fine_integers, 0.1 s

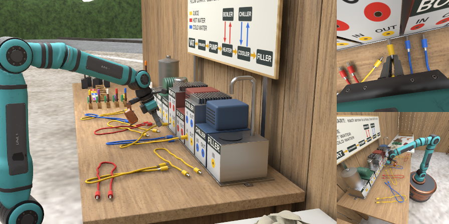R 674 186 59, 39 -2 -92, -6 -100 0, 8. Base. Camera 173 -1426 536, 31 92 -24, 95 -32 -1
67401,18650,5862,30640,-879,6283,773,0,0,0

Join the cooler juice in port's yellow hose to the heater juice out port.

67644,18704,5885,30623,-885,6341,0,-19,-4,-1
